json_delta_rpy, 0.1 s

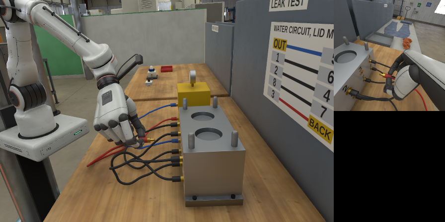R 697 -69 128, 38 20 -90, 41 -91 -3, 0, tips 24 50 154, 26 79 156, 9 64 89, -14 60 80, -31 59 72. Base. Camera 1045 -530 464, -45 81 -38, 88 47 -6

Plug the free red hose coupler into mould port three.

{"arm": {"position": {"x": 11.7, "y": 7.1, "z": -7.0}, "rotation": {"roll": -0.1, "pitch": 0.0, "yaw": 0.6}}}
